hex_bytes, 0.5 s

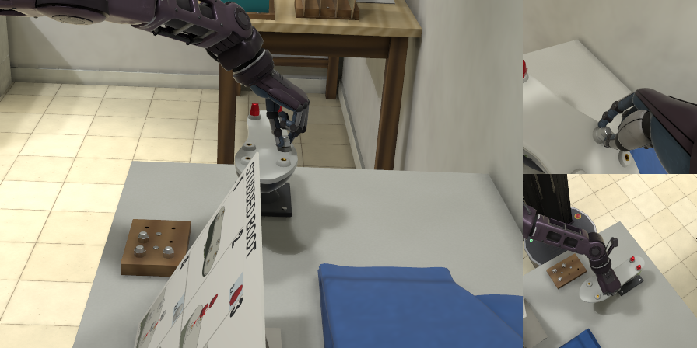R 59 530 1256, 0 100 -1, 100 0 0, 0, tips 3 33 104, 22 47 105, 6 37 60, -8 33 54, -18 33 48. Base. Camera 1499, 2 43 90, 100 -4 0

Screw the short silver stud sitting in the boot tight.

800800800800800800FFF8278037E77F38017F4800800800800800800800800800800800800
